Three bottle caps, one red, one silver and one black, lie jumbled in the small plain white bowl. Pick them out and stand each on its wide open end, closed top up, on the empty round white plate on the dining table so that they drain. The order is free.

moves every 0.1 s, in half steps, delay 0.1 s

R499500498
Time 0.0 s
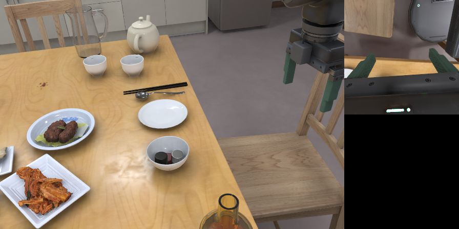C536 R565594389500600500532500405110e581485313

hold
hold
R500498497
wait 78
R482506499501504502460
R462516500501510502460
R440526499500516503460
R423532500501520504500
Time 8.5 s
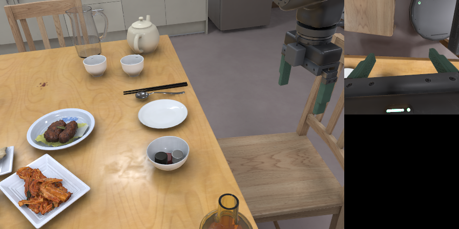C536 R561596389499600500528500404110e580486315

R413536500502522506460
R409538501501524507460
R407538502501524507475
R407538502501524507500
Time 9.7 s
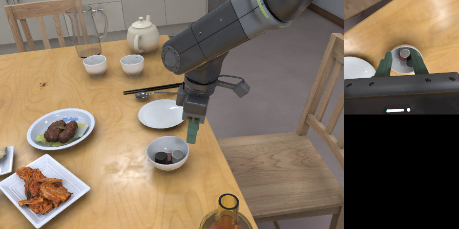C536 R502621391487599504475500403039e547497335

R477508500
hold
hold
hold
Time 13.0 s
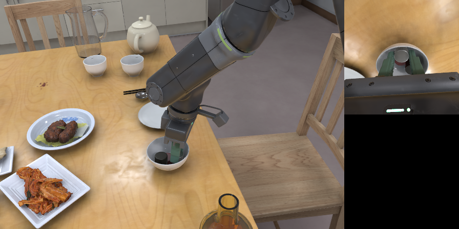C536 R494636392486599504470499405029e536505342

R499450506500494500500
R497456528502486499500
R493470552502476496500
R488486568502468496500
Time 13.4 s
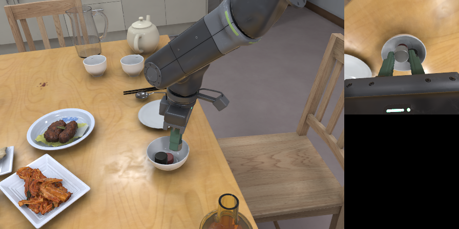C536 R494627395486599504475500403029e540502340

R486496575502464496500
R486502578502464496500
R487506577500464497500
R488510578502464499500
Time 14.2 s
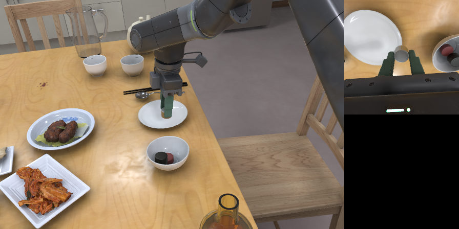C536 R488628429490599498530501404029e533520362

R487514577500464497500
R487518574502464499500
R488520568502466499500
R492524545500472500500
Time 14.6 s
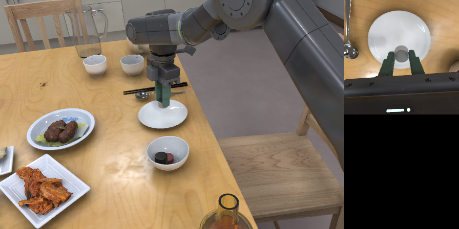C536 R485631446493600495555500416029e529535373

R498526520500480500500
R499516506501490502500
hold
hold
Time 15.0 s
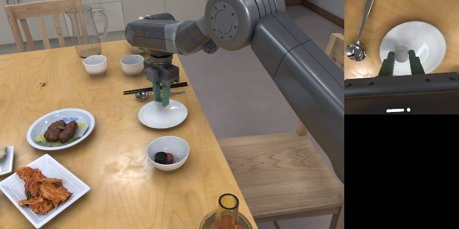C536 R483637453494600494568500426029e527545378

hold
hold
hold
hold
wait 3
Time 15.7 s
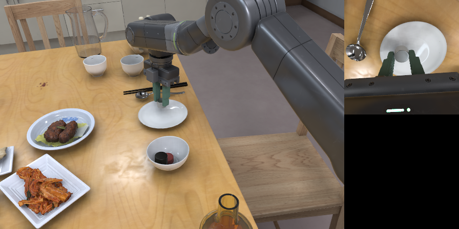C536 R483637453493600494567500426029e527544378

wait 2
R503506500502500499500
R502516503503500498500
R501516502
R502510499
R500506497
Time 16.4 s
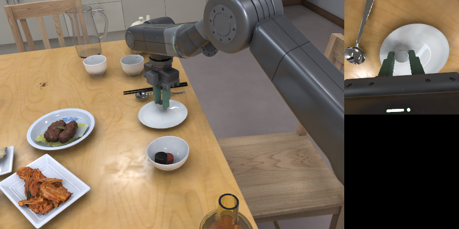C536 R484639453495600495567500426029e526546379

R500502497500500500515
R502500499
hold
hold
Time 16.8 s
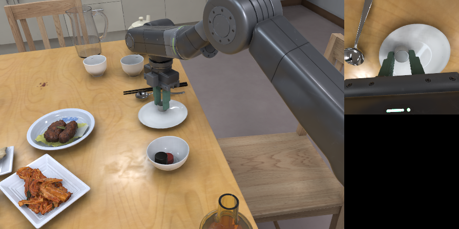C536 R484640453495600495567500426029e526546379

hold
hold
hold
hold
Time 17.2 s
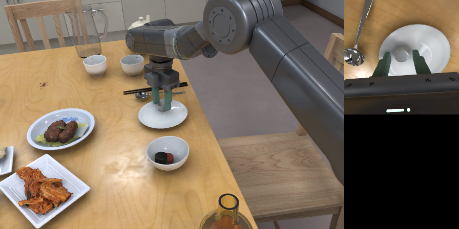C536 R484640453495600495567500426044e526546379

R500488497
R502476493
R503474478
R502476458500500500497
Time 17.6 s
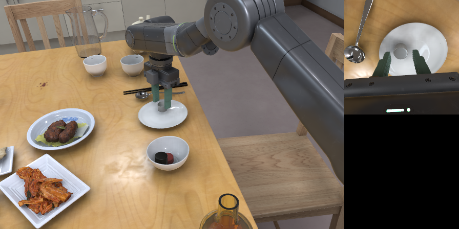C536 R484637452495600495567500426044e526545378

R503476439502498499500
R504476425502496499500
R504478412502496499500
R504478402502496499500
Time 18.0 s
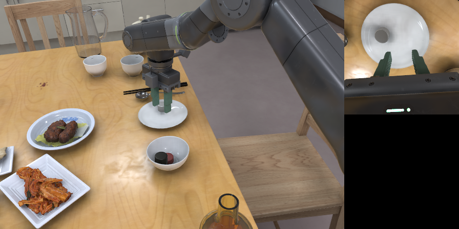C536 R484633438495600496569501427041e528532370

R504478397502496499500
R504478397502496499500
R504478397503496498500
R504480397
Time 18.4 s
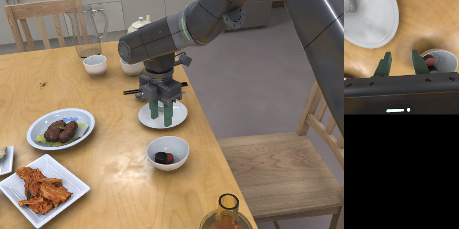C536 R485628415496600498571502429041e530517356

R504480399502496499500
R503480408
R503484426502498499500
R503490449
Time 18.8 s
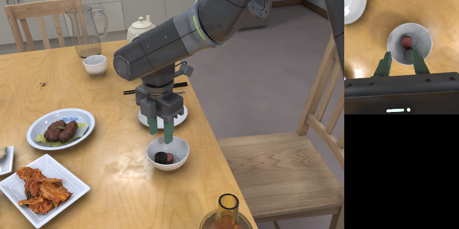C536 R485624394497600500572502431041e533507341

R503494472499498498500
hold
hold
hold
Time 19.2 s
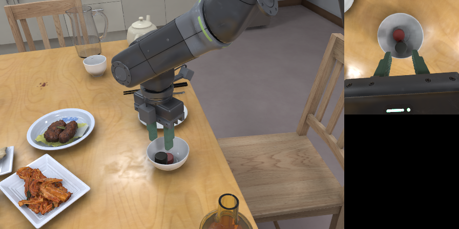C536 R486623389498600500573502432041e534504337

hold
hold
hold
hold
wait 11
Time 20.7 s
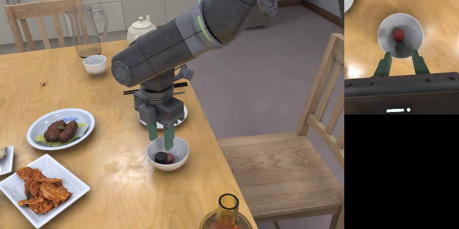C536 R486623390498600500573501432041e534505337

hold
hold
hold
hold
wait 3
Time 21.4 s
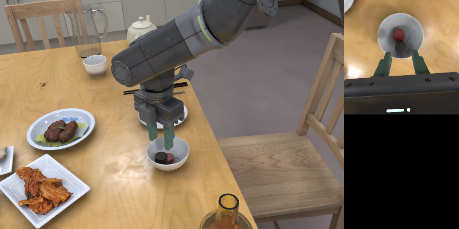C536 R486623390498600500573501432041e534505337

hold
R502502499
R502518499500502500500
R500534500
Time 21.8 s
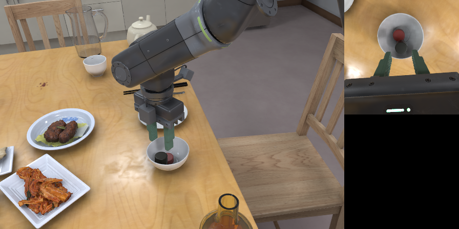C536 R486624390498600500573502432041e534505337

R499544498500502500500
R499544498
R502536499
R502522499
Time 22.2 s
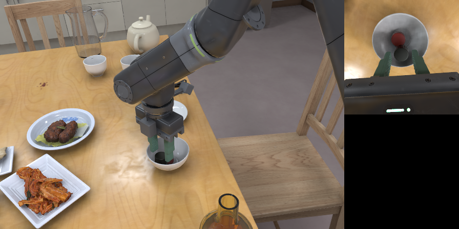C536 R485634390498600500572501431041e530509340

R502510499
R502502499
R502500499
R500500500501500502488
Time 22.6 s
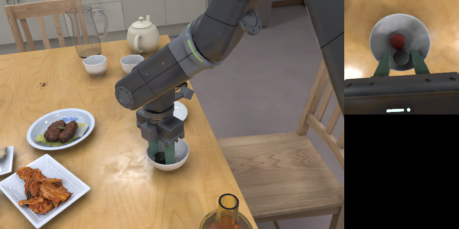C536 R485636390498600500572501431041e528510341

R500498500
hold
hold
hold
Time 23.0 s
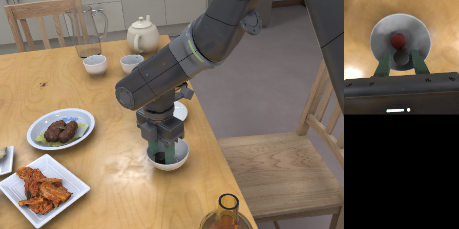C536 R485636390498600500572502431041e528510341

hold
hold
hold
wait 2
R502486499
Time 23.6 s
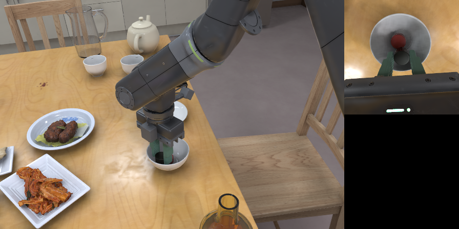C536 R485636390498600500572502431031e528510341

R502472499
R501458502500498500500
R501450507500494500500
R496456534502484499500
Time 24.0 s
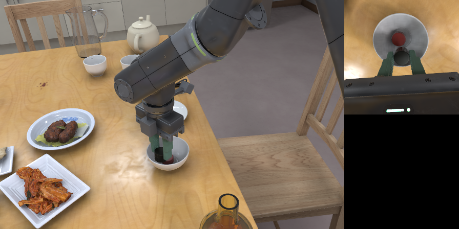C536 R485631390498600500573502431031e531508340

R492472560503474498500
R487490580504468499500
R487502590504464499500
R488510591506462498500
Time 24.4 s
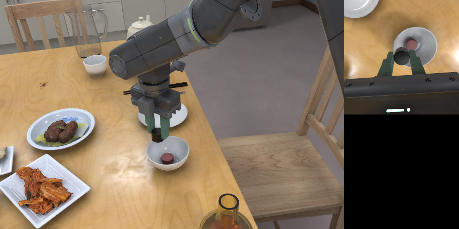C536 R483624402498600502584502445031e531509344

R488514591506462498500
R486516591506462498500
R486518591506462498500
R489522588506464498500
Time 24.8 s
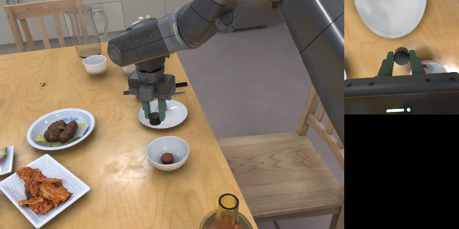C536 R480627423499600505596502472031e527520356

R490524580506466498500
R492528555503472498500
R496530527503480498500
R499518508503490500500
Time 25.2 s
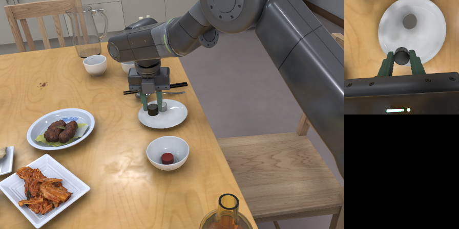C536 R478633440500600508600500497031e523532366

hold
hold
hold
R502500499
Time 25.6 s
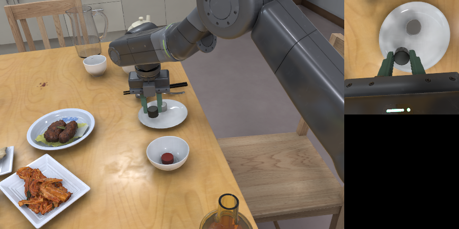C536 R477636441499600509600500502031e522534367

hold
hold
hold
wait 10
R502508499
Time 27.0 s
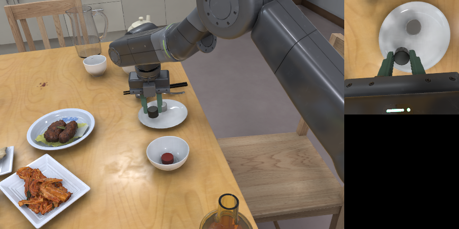C536 R477636441499600509600500502031e522534367

R502520499
R502520499
R502512499
R502506499
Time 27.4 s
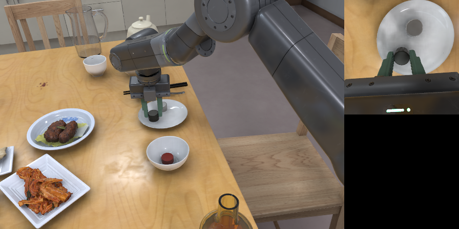C536 R477640441500600509600500502031e522536368

R502502499500500500513
hold
R502500499
hold
hold
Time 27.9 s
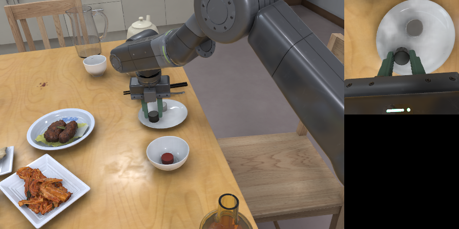C536 R477640441500600508600500502039e521536368

hold
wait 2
R500486497
R502476493500498500500
R507470477499496498500
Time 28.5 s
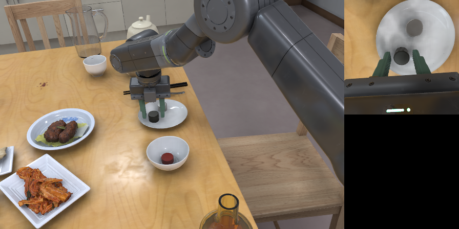C536 R477640441500600508600500502044e522536368

R512470454496494498494
R518470432492486496500
R521470417486478496500
R522470403482474494500
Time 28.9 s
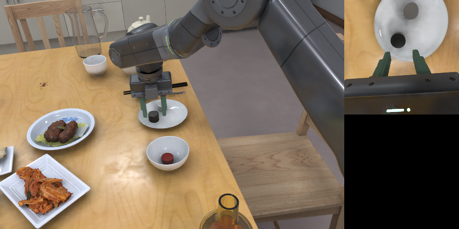C536 R480633432501600505600499508042e524528362

R526470395481470495500
R526470392481470495500
R524470399482472497500
R519476418483478498500
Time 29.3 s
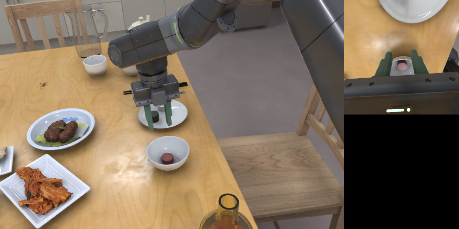C536 R485627409505600493596498529038e528516352

R515484442486484498500
R508492468
hold
hold
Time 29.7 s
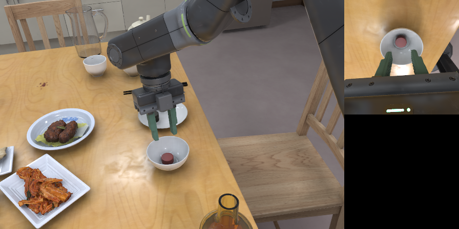C536 R488623396507599484591500541038e531511346

hold
hold
hold
hold
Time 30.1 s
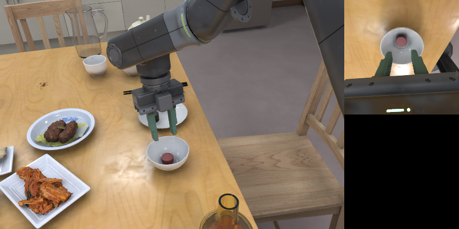C536 R488624396507598484591500541038e531511347

hold
R503514498500498500500
R503532495
R504546492
R507552489
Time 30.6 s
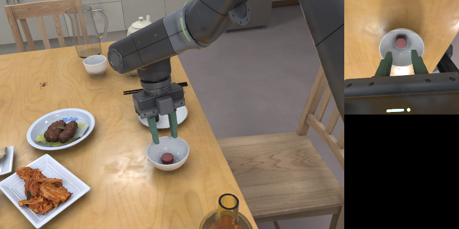C536 R488627396507598484591500542038e529513347

R505548491
R504540492
R503528495
R503518495
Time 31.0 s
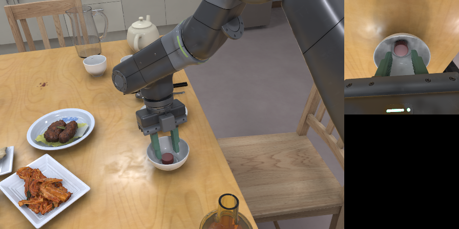C536 R489638394508598484591500542038e526517350

R502508496
hold
hold
R502498499500500500491
hold
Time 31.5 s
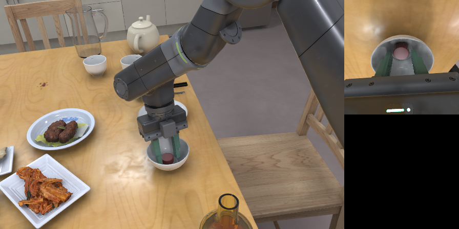C536 R489641393507598484591500542038e525518350

hold
hold
hold
hold
R502490499
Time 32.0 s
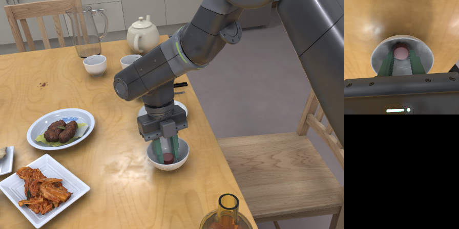C536 R489641393508598484591500542031e525518350

R502476499
R502462499
R501452502
R502444512500504500500
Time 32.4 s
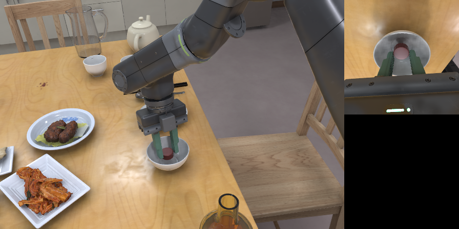C536 R489635393507598484591500542031e527515349

R504442527501508502500
R505458555500512500500
R506480582500512500500
R508502596500512500500
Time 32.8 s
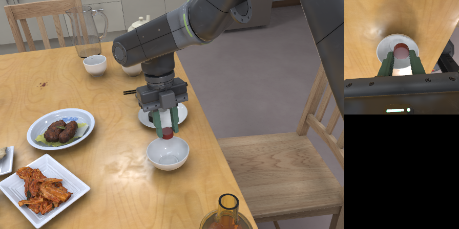C536 R489624403506598484594500535031e531513349

R508514596500514500500
R508520596500514500500
R509522595502514499500
R508526591503512500500
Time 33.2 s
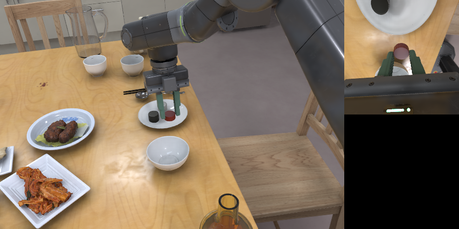C536 R491628425505598483597500526031e530523363

R507528579501512502500
R504532553500510500500
R503532526500506500500
R501518507
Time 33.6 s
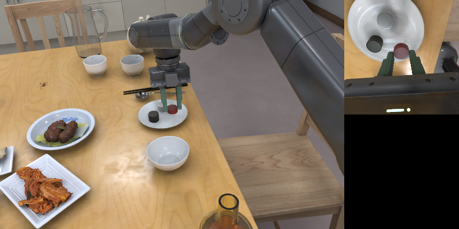C536 R492635439503598482598500518031e529536374

R501504502
hold
hold
hold
